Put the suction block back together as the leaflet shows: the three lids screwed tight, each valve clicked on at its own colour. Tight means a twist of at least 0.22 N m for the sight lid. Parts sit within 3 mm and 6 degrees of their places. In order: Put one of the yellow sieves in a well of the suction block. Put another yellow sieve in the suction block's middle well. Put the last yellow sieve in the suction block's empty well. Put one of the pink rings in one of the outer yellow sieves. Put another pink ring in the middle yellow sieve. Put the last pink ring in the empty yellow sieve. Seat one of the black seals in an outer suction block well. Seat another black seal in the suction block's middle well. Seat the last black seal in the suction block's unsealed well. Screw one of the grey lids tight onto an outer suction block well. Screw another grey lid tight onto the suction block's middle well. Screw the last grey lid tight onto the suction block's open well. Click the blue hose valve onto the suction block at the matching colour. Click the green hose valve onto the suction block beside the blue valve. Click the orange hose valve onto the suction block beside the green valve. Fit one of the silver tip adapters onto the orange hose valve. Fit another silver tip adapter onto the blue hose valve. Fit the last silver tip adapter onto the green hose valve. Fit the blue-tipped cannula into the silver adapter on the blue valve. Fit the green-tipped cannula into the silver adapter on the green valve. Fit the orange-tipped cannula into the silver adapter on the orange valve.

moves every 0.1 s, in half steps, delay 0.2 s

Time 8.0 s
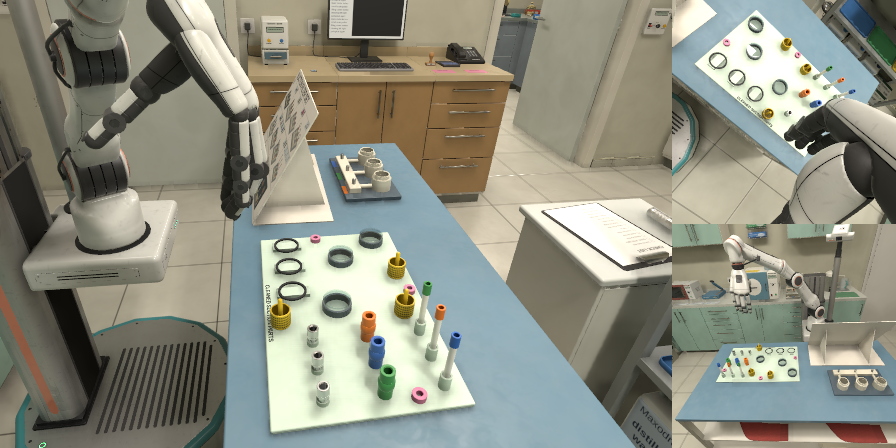C531 R452557374449585484582553519137t521484675i530649677m506649678r482650673l460647646e402539440

hold
Rm500499500
Ri498500500m500483501r500491501l500499501
Ri495500500m500440482r500454496l502475509
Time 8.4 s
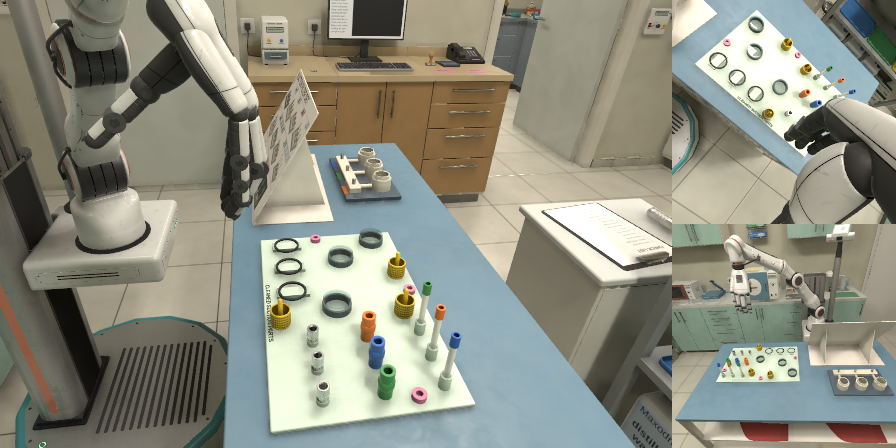C531 R452557374449585484582553519137t521484675i530649677m506649678r482650673l460647646e402539440

Ri493500499m502419448r502414462l507431500
Ri494500499m503437436r503423433l510412463
Rm503473452r503459429l507439435
Rm501494480r501491459l503477445
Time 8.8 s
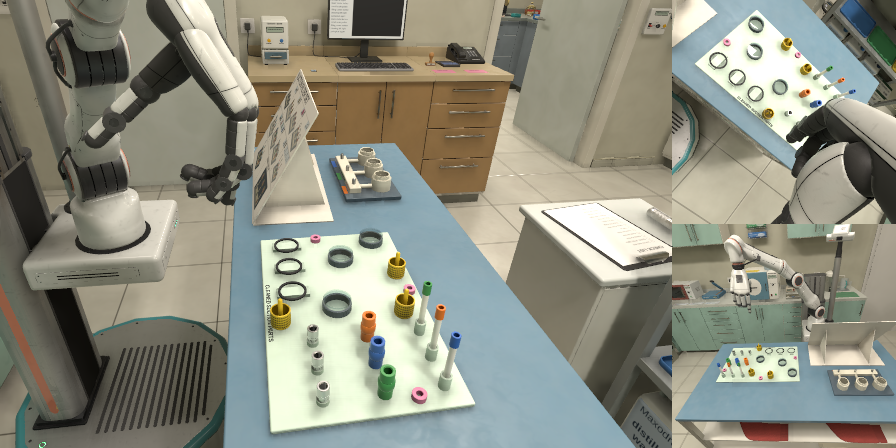C531 R452557374449584483582553519106t521484675i524648676m507575644r484579653l465596653e402539440

Rm501498491r501499486l500499472
Rm500500494r500500497l501500495
Rr500500498l501500497
Rl501501498
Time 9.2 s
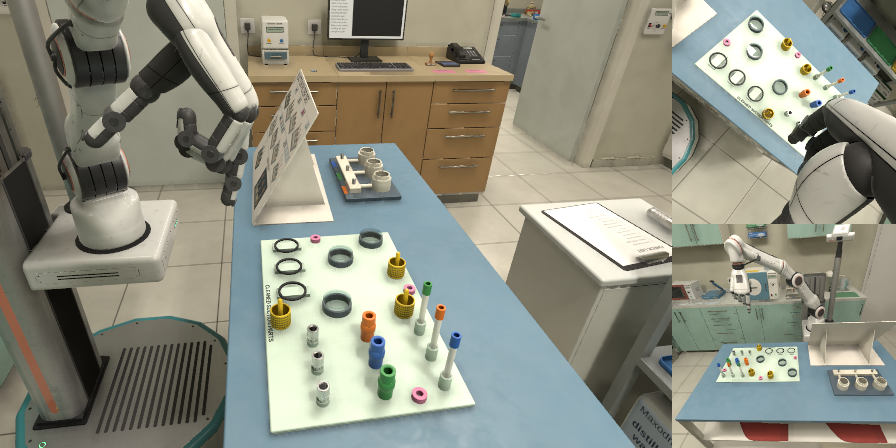C531 R452557374449585483582553519099t521484675i522648676m509561609r486557596l469554588e402539440

Rl501500498
Rl500501498
Rt500502501i500491502l500501498
R497498502500504497500t500507501i500485502
R497496502500510493500t500512502i500482502
R496496501501520487500t500514501i500486500
